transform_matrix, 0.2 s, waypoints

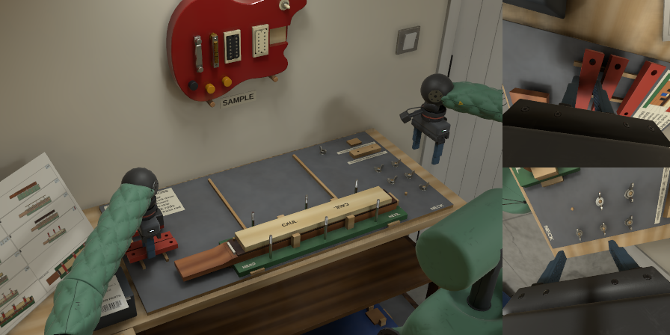R 674 -403 133, 0 0 -100, 100 0 0, 80. L 731 442 49, 0 0 -100, 100 -1 0, 27. Base. Camera -478 721 1150, 74 -35 -57, -44 -90 -1
right matrix: 0.003 1.000 -0.001 0.674 1.000 -0.003 0.000 -0.403 0.000 -0.001 -1.000 0.133; gripper: 0.080
left matrix: 0.007 1.000 0.004 0.731 1.000 -0.007 0.000 0.442 0.000 0.004 -1.000 0.049; gripper: 0.027
base: 0.000 0.000 0.000

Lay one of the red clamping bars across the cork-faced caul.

right matrix: 0.003 1.000 -0.001 0.674 1.000 -0.003 0.000 -0.402 0.000 -0.001 -1.000 0.133
left matrix: 0.024 1.000 0.003 0.730 1.000 -0.024 -0.001 0.435 0.000 0.003 -1.000 0.053; gripper: 0.000
